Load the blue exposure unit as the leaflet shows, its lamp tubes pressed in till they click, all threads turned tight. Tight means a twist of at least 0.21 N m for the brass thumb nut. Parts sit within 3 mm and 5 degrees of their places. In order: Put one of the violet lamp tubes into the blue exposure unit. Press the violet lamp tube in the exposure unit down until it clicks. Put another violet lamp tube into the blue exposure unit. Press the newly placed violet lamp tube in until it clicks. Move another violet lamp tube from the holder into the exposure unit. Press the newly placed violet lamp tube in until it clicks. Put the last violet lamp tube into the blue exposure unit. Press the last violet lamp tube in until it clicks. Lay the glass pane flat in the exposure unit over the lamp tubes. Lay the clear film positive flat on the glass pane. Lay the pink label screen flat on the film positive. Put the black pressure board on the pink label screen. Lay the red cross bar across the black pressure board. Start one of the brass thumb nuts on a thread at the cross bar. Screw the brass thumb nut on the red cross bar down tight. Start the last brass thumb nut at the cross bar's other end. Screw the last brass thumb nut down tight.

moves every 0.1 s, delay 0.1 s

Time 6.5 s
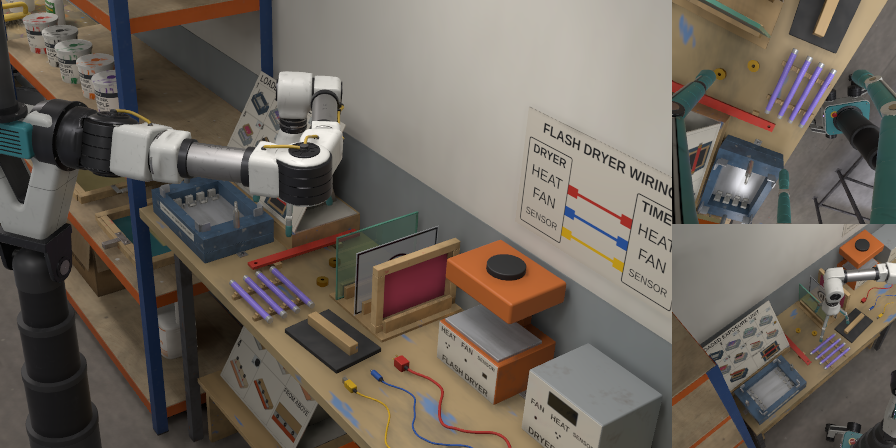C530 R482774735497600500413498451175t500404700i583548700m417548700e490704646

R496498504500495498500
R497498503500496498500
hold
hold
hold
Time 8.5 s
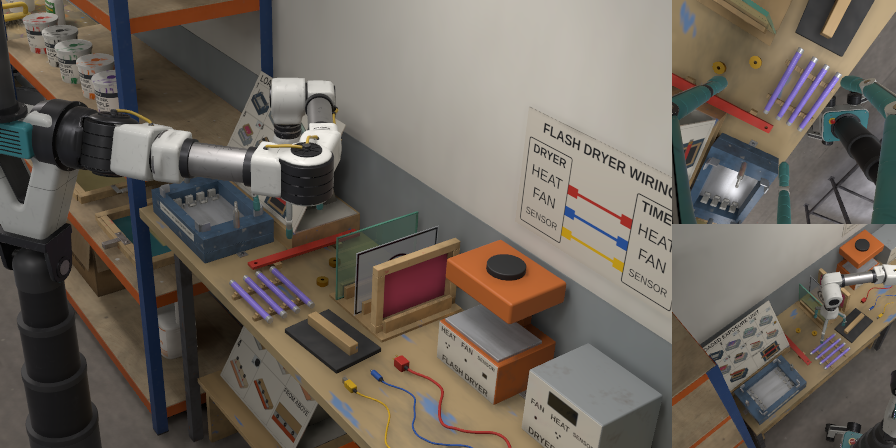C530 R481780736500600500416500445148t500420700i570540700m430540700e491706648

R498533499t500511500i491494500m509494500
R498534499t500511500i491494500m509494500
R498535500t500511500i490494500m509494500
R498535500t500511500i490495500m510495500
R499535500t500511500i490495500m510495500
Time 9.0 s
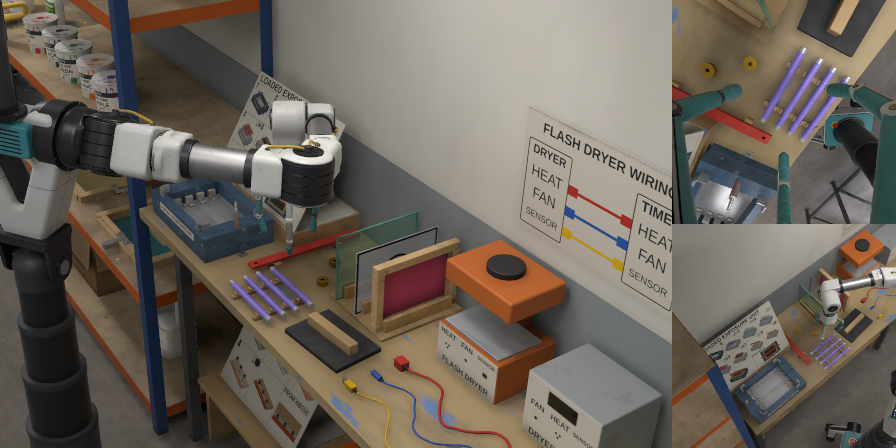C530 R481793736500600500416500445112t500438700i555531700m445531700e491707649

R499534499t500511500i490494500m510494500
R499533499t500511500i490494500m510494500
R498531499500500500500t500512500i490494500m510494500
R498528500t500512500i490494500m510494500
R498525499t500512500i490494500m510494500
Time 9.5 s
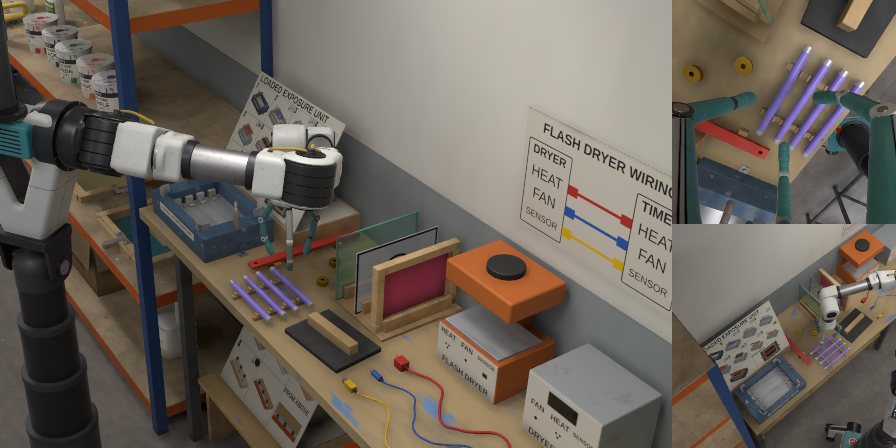C530 R481807736500600500416500445075t500457700i539522700m461522700e491710651

R499521499t500512500i489494500m511494500
R498516499t500513500i489494500m511494500
R498510500t500506500i489494500m511494500
Rt500506500i495497500m505497500
Rt500502499i499499499m501499499
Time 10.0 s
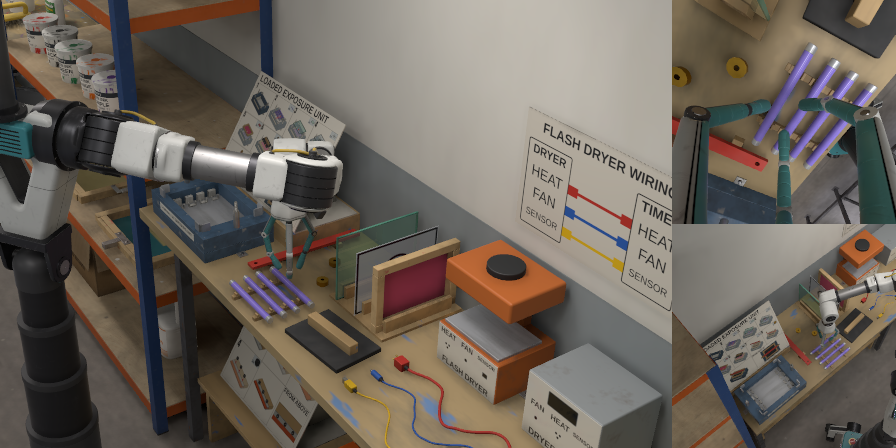C530 R481815736500600500416500445039t500474700i522513700m478513700e492713653

Rt500509498i492495497m508495497
R499499499t500501500i498499500m502499500
hold
hold
R499505500
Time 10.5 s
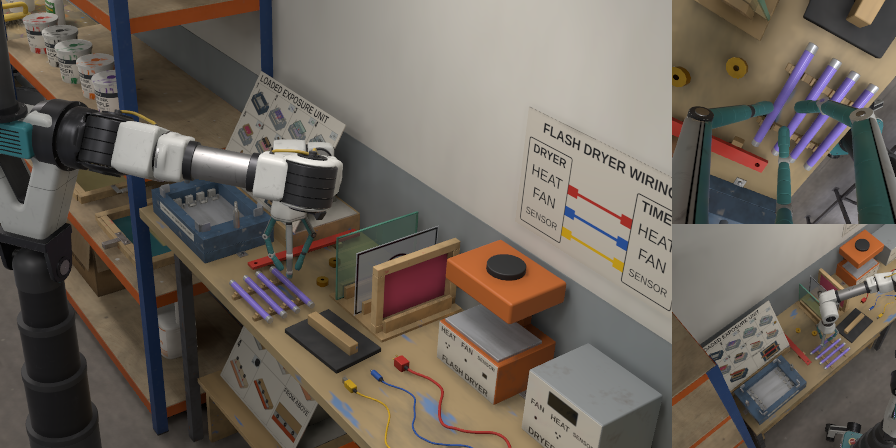C530 R481815736500600500416500445031t500478699i519511699m481511699e492713653

R499512500
R499520500
R499523500
R498522500
R498520500
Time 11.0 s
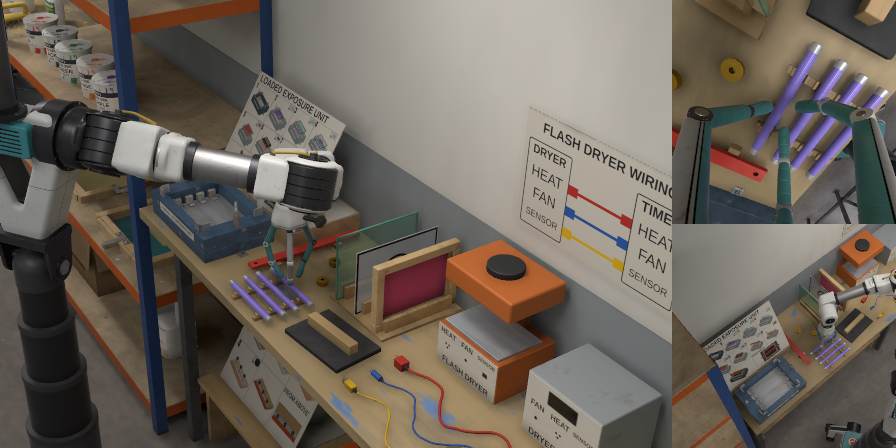C530 R481821736500600500416500445032t500478700i519511700m481511700e492714654

R499516500
R500512500
R501507501
R502503502
hold
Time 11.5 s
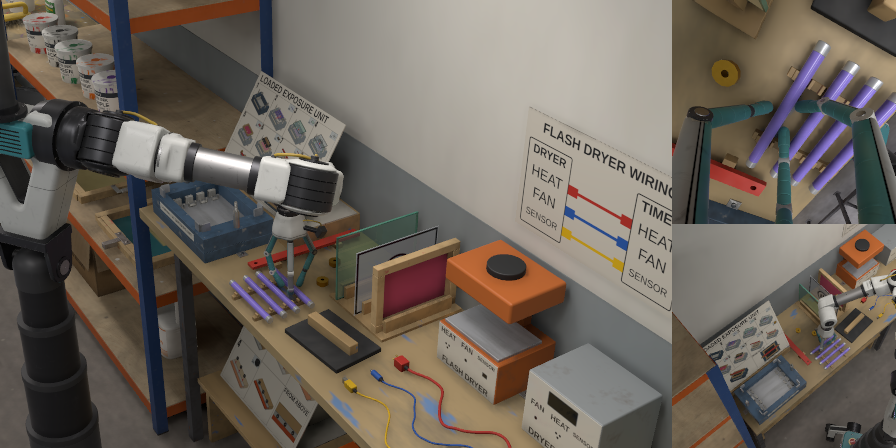C530 R481827737500600500416500445032t500478700i519511700m481511700e492717656

hold
hold
Rt500512500
Rt500514499
Rt500515498
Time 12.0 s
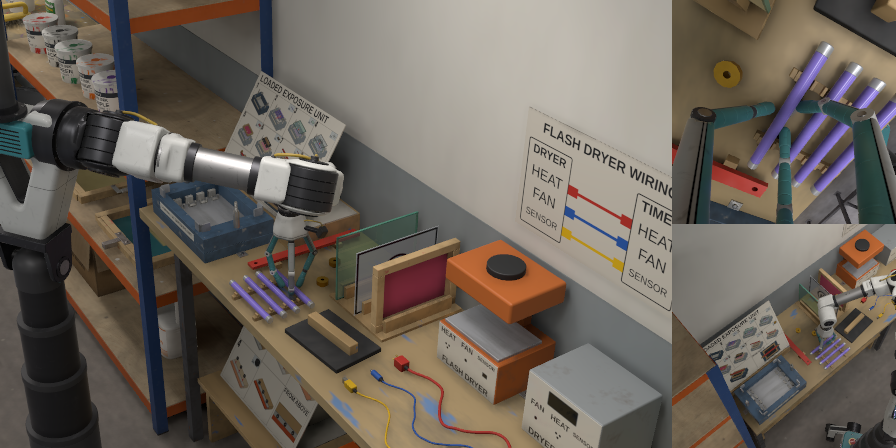C530 R482827737500600500416500445028t500484700i520513700m481513700e492717657

R499499500t500517496
Rt500517496
Rt500514496i500495499m500495499
Rt500511496i499492499m500492499
hold
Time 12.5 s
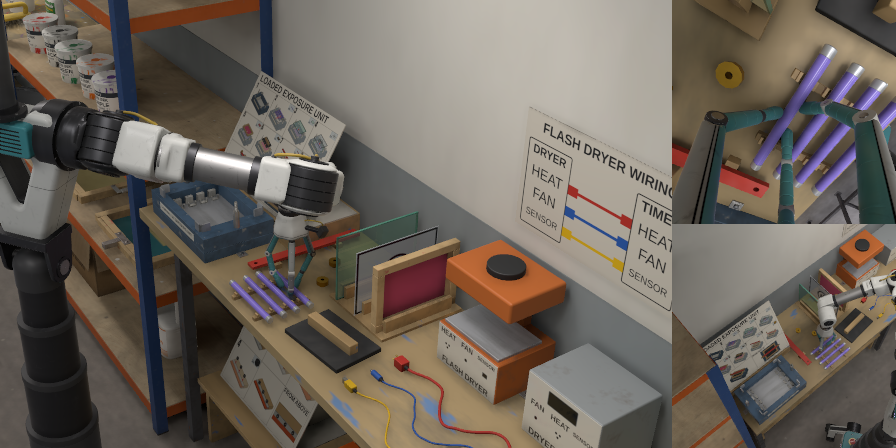C530 R482827737500600500416500445026t500492700i520516700m480516700e492717657

hold
R499497500
R501492501
R501479501
R500463501
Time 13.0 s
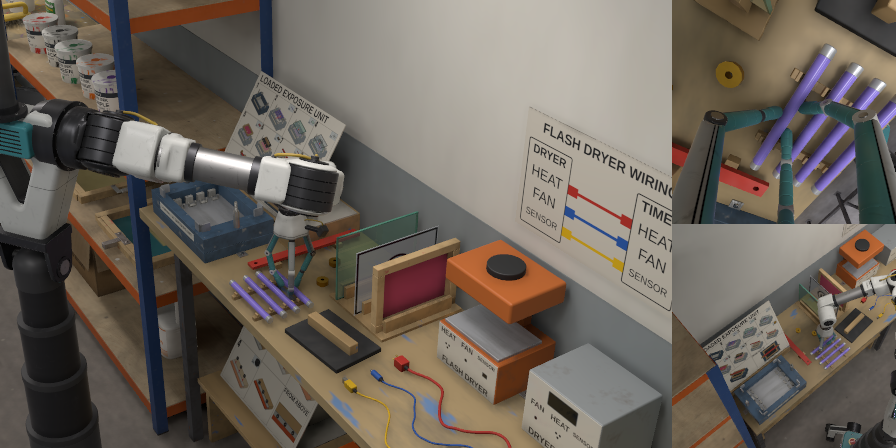C530 R482826737500600500416500445026t500492700i520516700m480515700e492717657

R498446501
R495435503
R487431511499500501500
R478434520498500503500
R466447532497500504500e506501531
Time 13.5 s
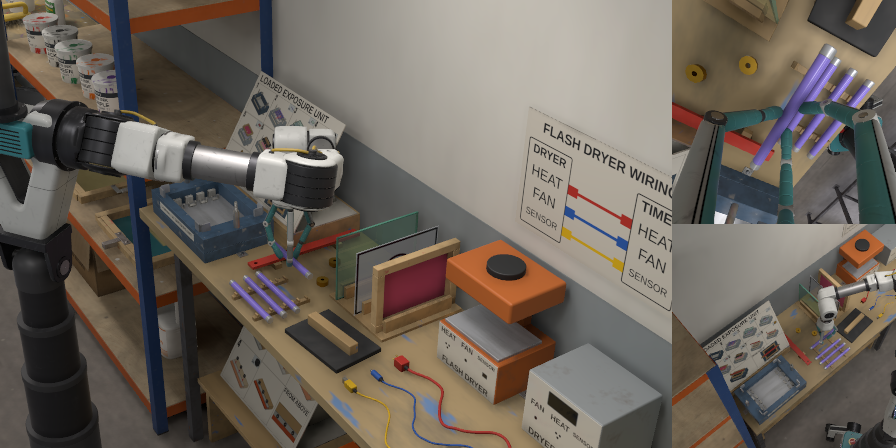C530 R481805739500600500416500445026t500492700i520516700m480515700e492712653

R456461541497500505500e506508545
R449474548496500505500
R446482551496500505500
R445488553496500505500
R445492554497500505500
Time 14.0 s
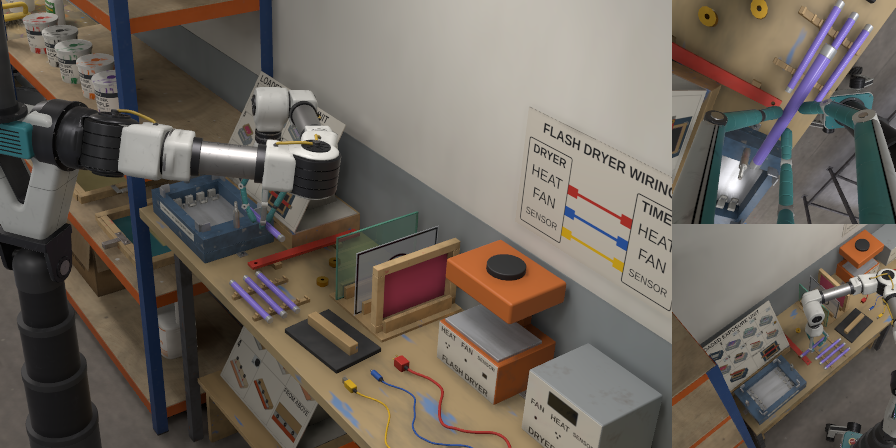C530 R463792756493600495417492446026t500492700i520516700m480515700e493715671

R446495555497500505500
R447497555498500505500
R447498555498500504500
R447499555498500504500
R447500556497500504500e472509566
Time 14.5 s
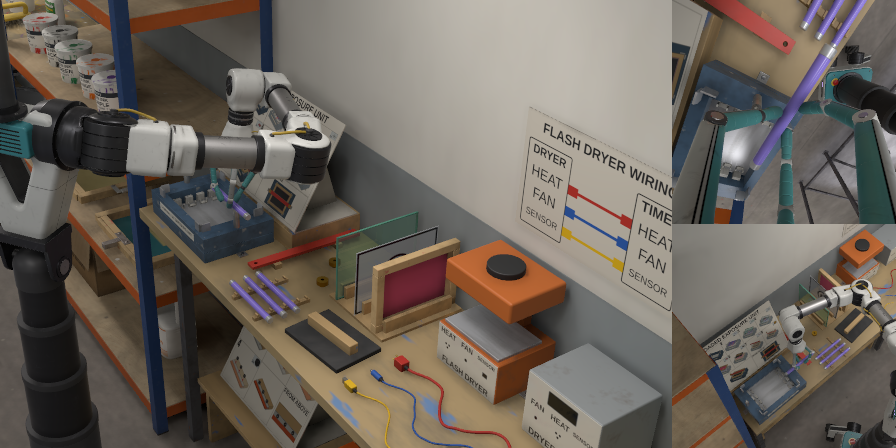C530 R442791777486599491417484446026t500492700i520516700m480515700e488722700

R447502556497500505500e468508564
R450509556497500505500
R454519554498500504500
R463533547499501503500
R473546538500501502500
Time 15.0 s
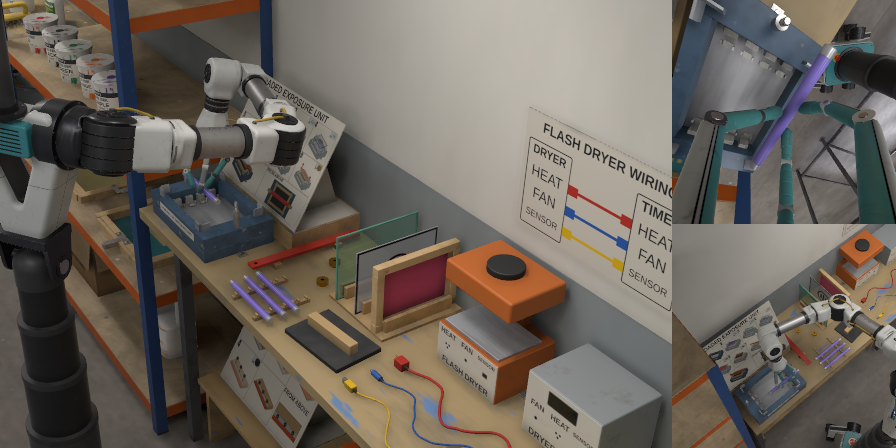C530 R422794799480597486419476447026t500492700i520516700m480515700e475726726

R484550525
R492546514501500501500
R496531506
hold
hold
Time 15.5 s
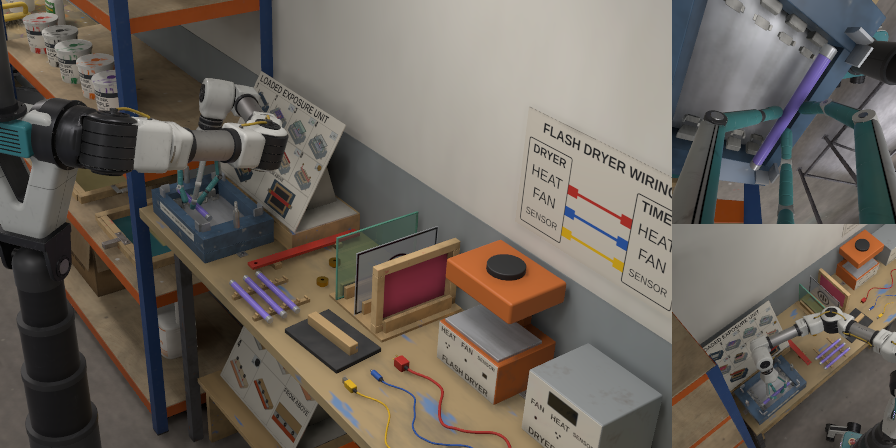C530 R417812808478597486419474447026t500492700i520516700m480515700e465735735

hold
R499499499
hold
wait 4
R499505499499500499500
R499511499
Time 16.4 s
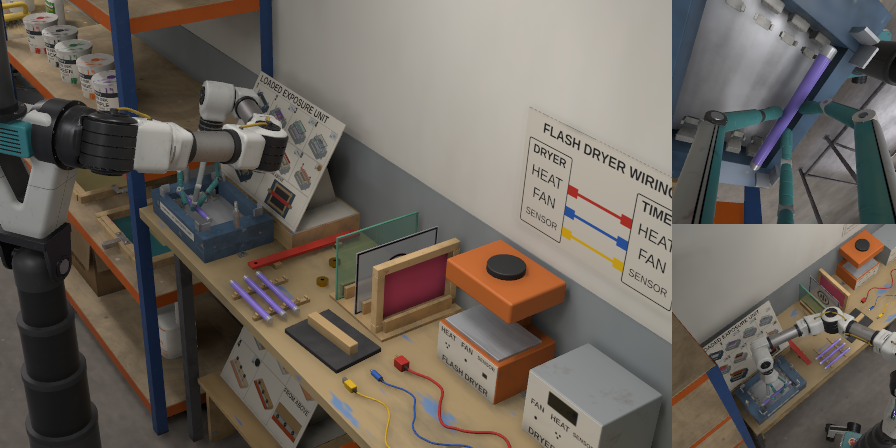C530 R417812808478597486419474447026t500492700i520516700m480515700e465735735

R498517499
R498518499
R499517499500499500500
R499514499
R499511500
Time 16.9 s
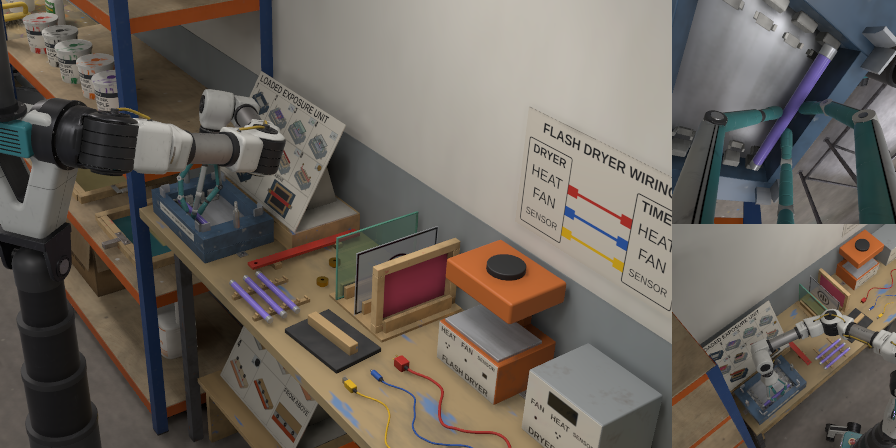C530 R417819808479597485419474447026t500492700i520516700m480515700e464737735

R499508500
hold
R499502499
hold
hold
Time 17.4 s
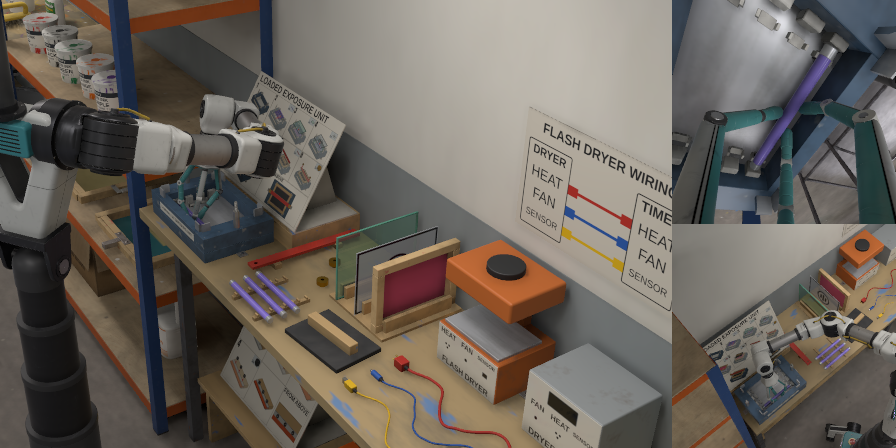C530 R417821808479597485419474447026t500492700i520516700m480516700e463739735

hold
Rt500497500i511506500m489506500
Rt500495500i515508500m485508500
Rt500493500i515508500m485508500
Rt500497500i509505500m491505500
Rt500501500i502500500m497501500
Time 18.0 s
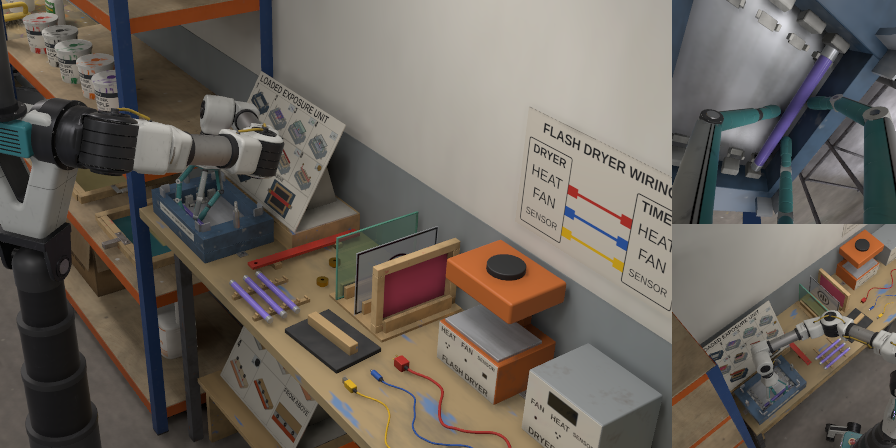C530 R417822808479597485419474447050t500487699i533523700m466522700e463739735

Rt500505501i497498500m502499500
Rt500503500i493496500m506497500
Ri495497500m510496500
Ri498499500m506497500
Rt500499500i502500500m499499500
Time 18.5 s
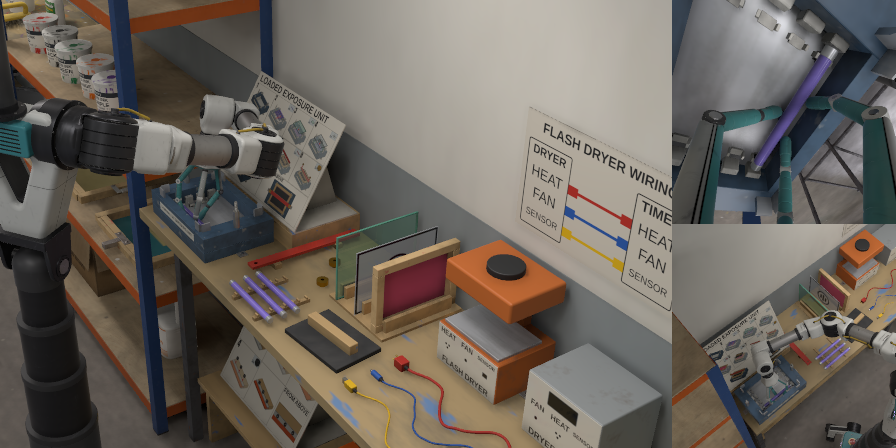C530 R417822808479597485419474447041t500490699i529520700m471520700e463739735

Ri503500500m495500500
Rm495501500
hold
hold
R498495500m499500500
R498491500
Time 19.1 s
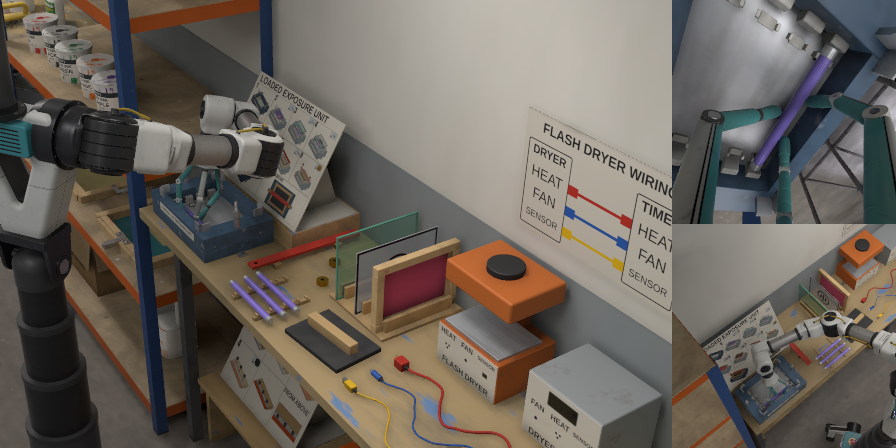C530 R417822808479597485419474447044t500489699i532519700m468519700e463739735

R499488501500498500500
R502488503500497500500
R505491505500494500500
R507494507500494500500
R506498506500494500500
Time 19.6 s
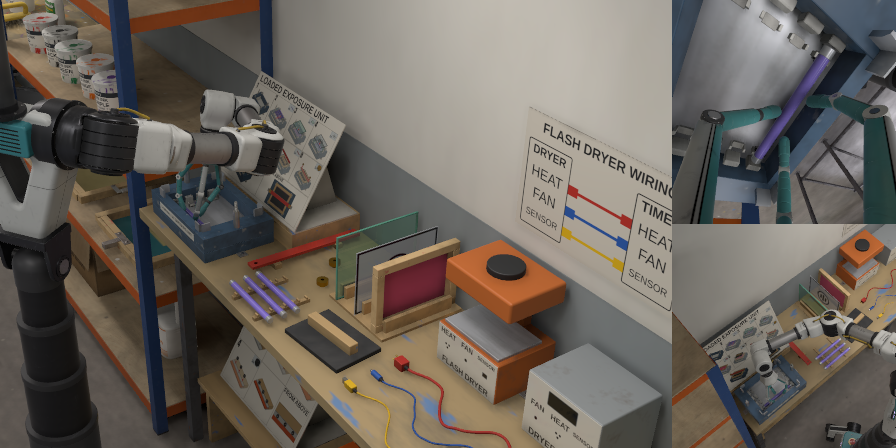C530 R417818809479597485421474445044t500489699i532519700m468519700e463737736

R504501504
R501505502
R500509500
R499511500
R499514499i501499500m499498500
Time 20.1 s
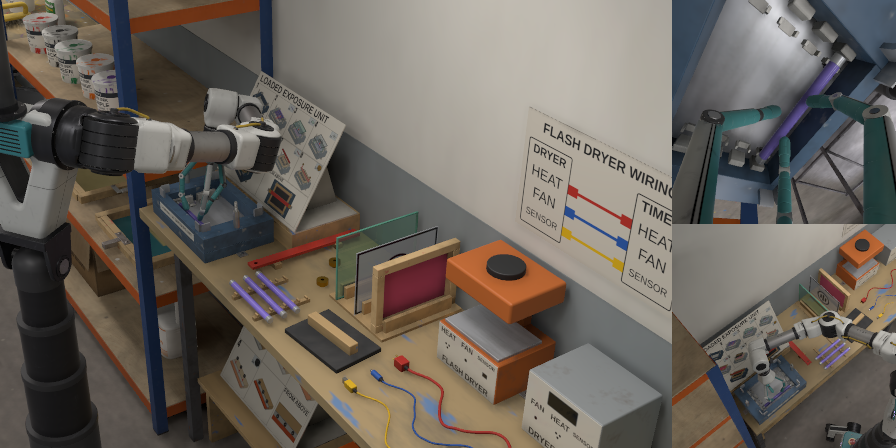C530 R419819810479596484424474440045t500489699i532520700m468520699e461737738

Ri501498500m498496501
Ri501496500m496494501
R499513498500500498500i501495502m495492502
Ri500494503m493490503
Ri500492504m493487503
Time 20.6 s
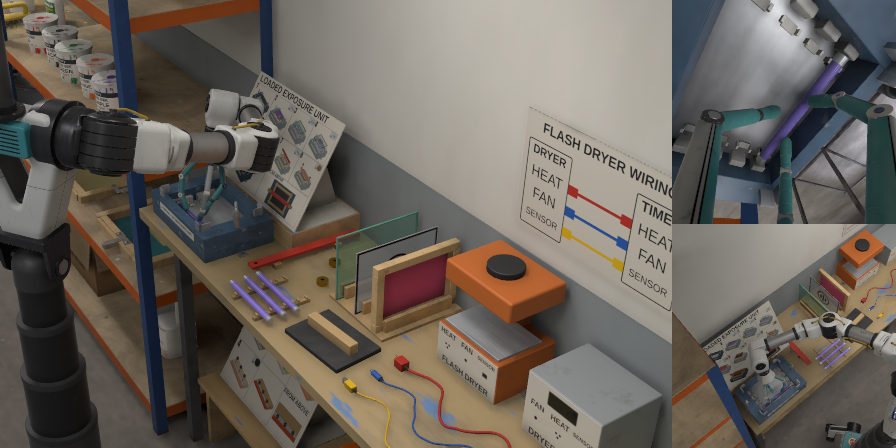C530 R419819811478596483425473440045t500489699i533520698m469521698e460737739

R500513498i499492504m492486503
R500506498t500488500i496498500m503497500
R500492499i492496499m508495499
R500472499i488493499m512493499
R500449498m510493500
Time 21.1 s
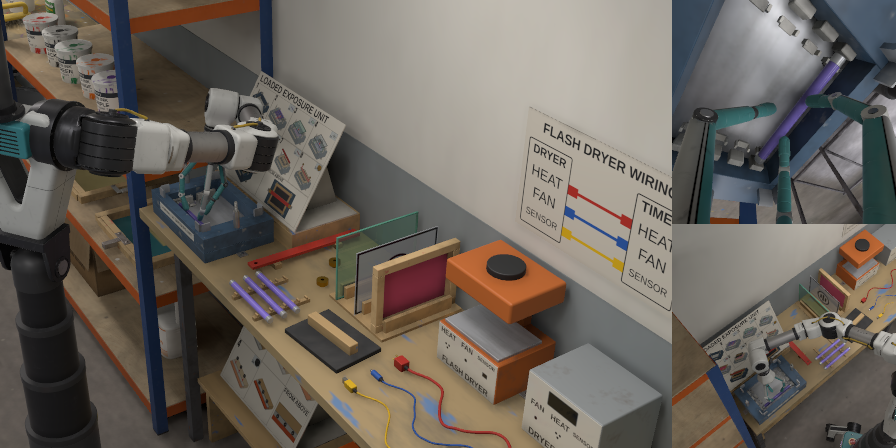C530 R419819810479596483425473440046t500478700i528516700m470518700e461736738

R503432493502501498500i496497500m503498500
R508428486502501497500t500501500i499499500m501499500
R518436475502501496500t500499500i499500500m502499500
R529448464502501496500t500499500
R538465454502502496500t500499500
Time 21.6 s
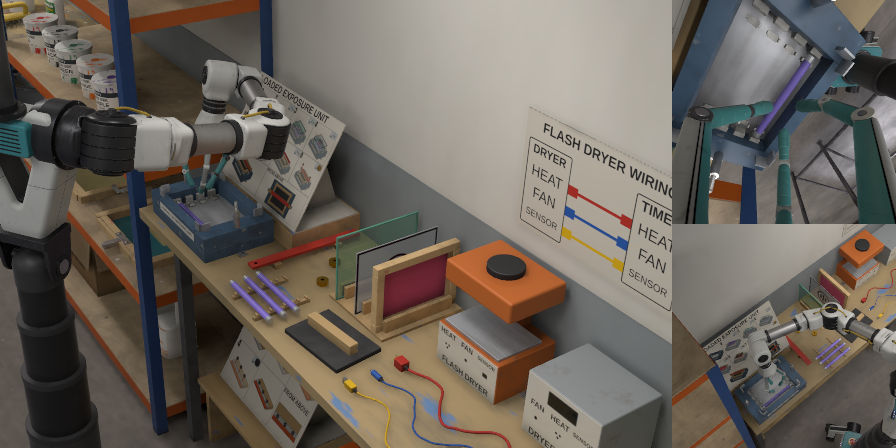C530 R422797808482597486423477440034t500478699i520512700m479512699e468727735

R544481447502502496500
R546494443502502496500
R546502441502502495500
R544506440503502495500
R542509439503502495500
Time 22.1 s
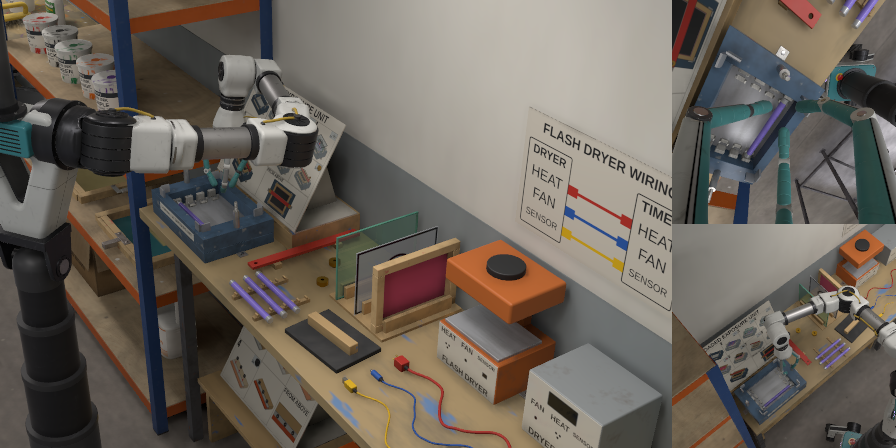C530 R440789788487599490420484442034t500477700i520512699m480512699e483722714

R539511438503502496500
R537513436502502496500
R534515435502502496500
R532516434502502495500
R530518433503502495500
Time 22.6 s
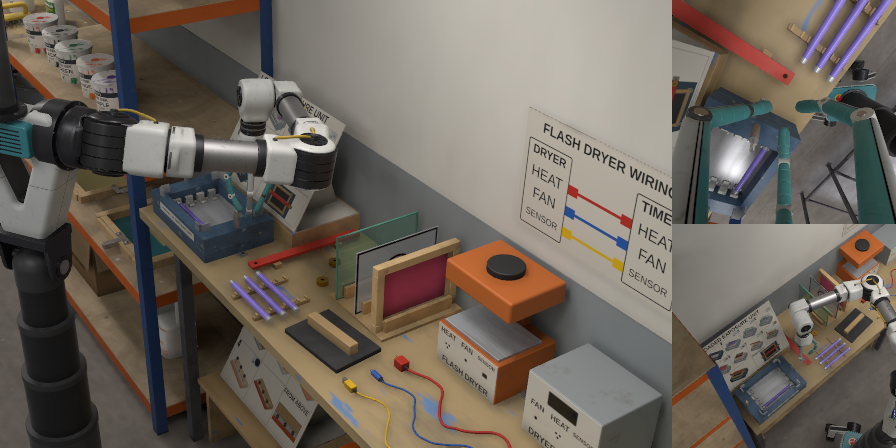C530 R456794764493600495418491444034t500477700i520512699m480512699e492719685

R528520433503501495500
R526525436503501496500
R524532441502501497500
R519537452501501498500
R513539467
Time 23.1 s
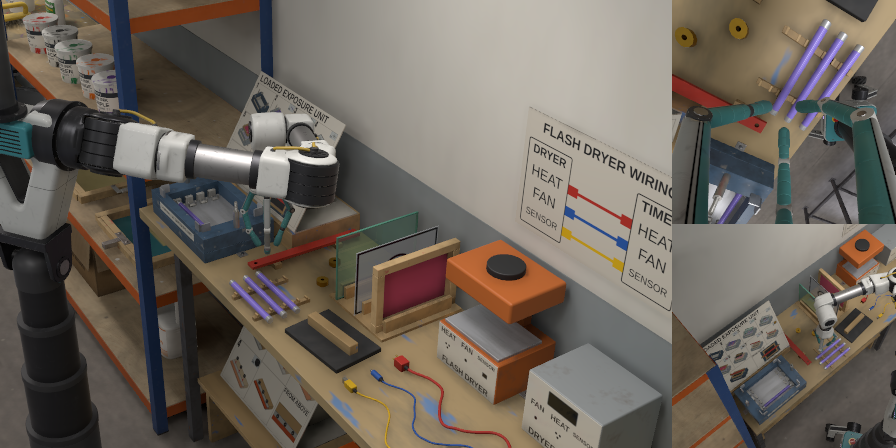C530 R470805737499600499416499445034t500477700i520512699m480512699e492711653

R507532481
R503520491
hold
hold
hold
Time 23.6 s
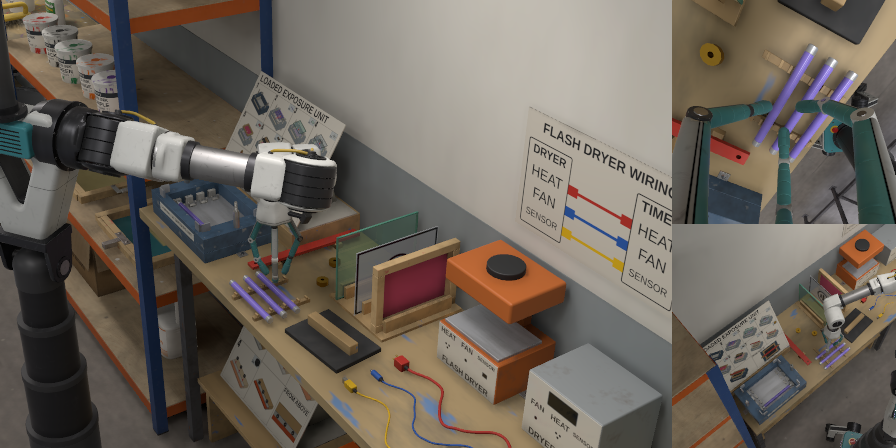C530 R473815731500600499416499446034t500477700i520512699m480512699e491711650

R498499500
hold
hold
hold
R498499501
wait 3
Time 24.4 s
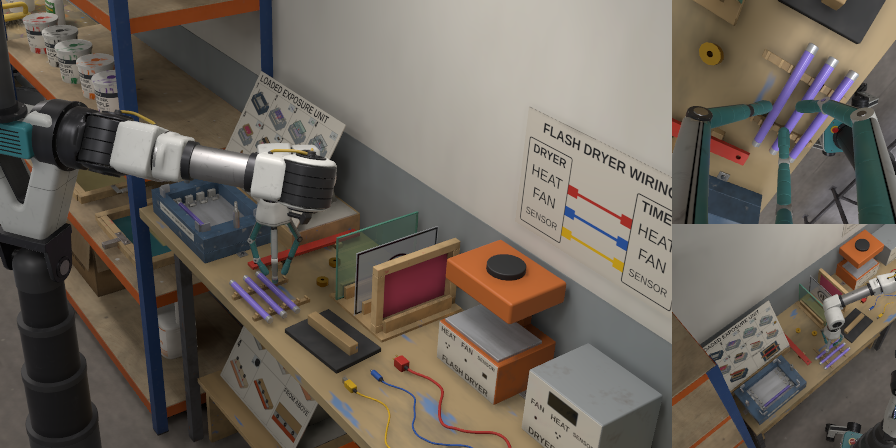C530 R473815731500600499416500446034t500477700i520512699m480512699e491711650

hold
R498505499
R498512499501500499500
R498519499
R498522499
R498522499
R498520500
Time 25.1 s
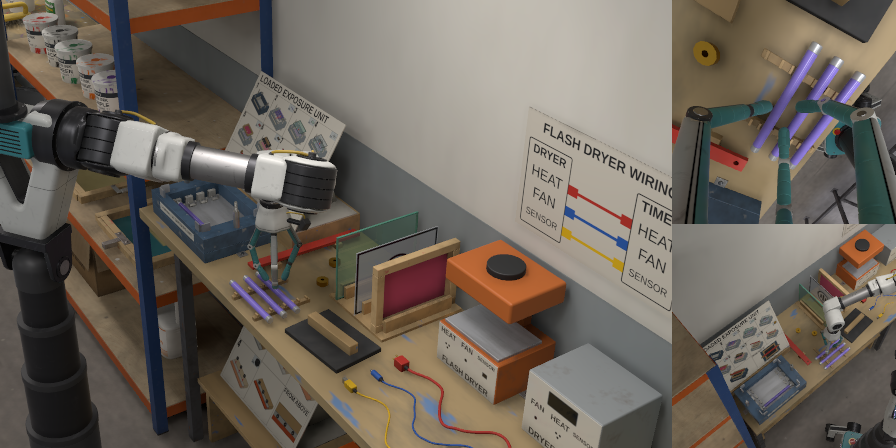C530 R472820731501600500416500445034t500477700i520512699m480512699e491713651

R499516500
R499512500
R501507501
R502504502
R502501502
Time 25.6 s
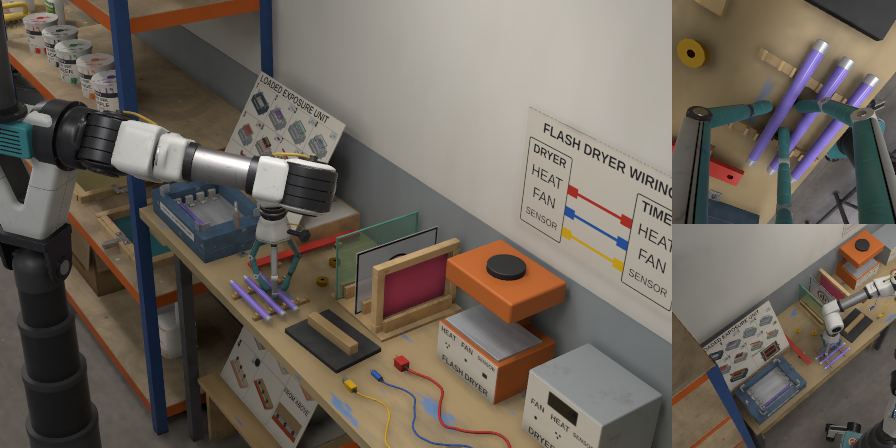C530 R473827731501600500416500445034t500477700i520512699m480512699e491715653

hold
hold
hold
Rt500512500
Rt500514499
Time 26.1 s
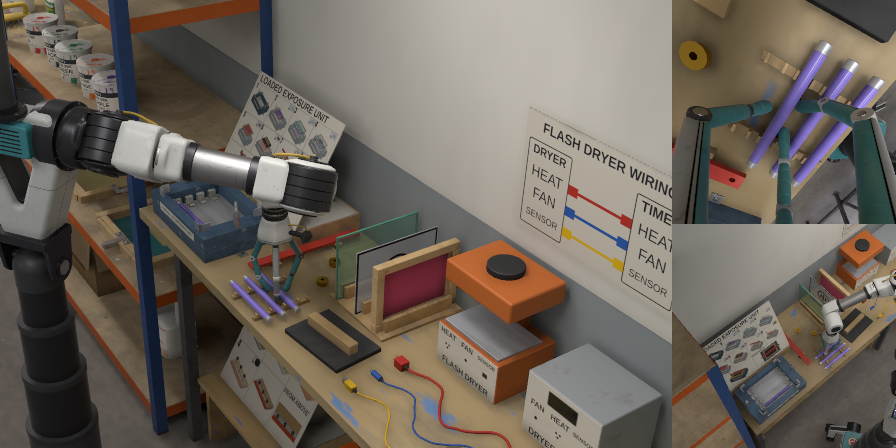C530 R473827732501600500416501446034t500477700i520512699m480512699e491716654

Rt500515498
Rt500516497
Rt500517496
Ri500497500m500497500
Ri500495499m501495499
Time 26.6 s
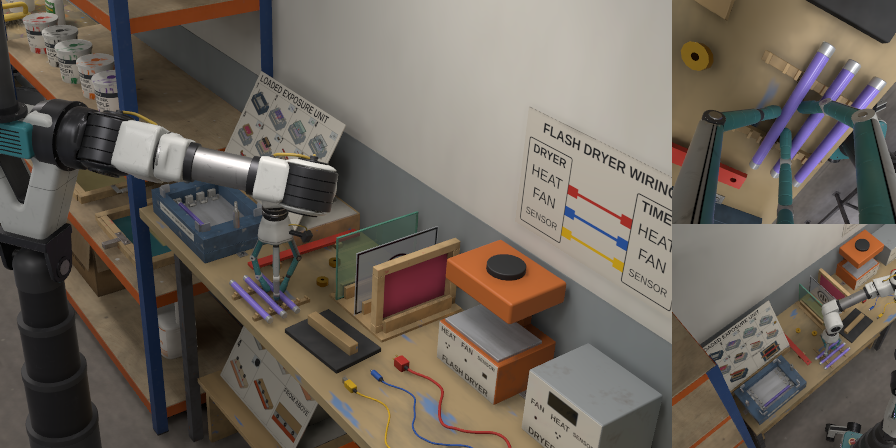C530 R474827732501600500416501446027t500490700i520515700m480515700e491716654

Ri499494499m501494499
hold
hold
R498497499
R499492499
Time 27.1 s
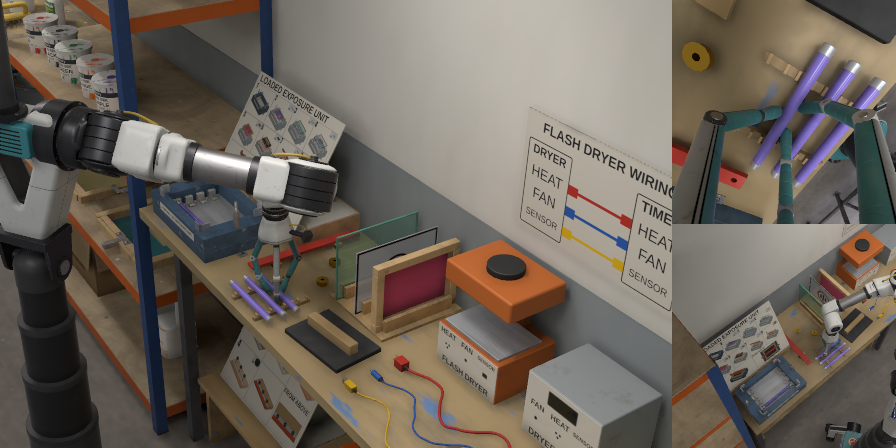C530 R474827732501600500416501446026t500491700i520515700m480515700e491716654

R499479499
R499463500
R498447501
R496436504
R490432512
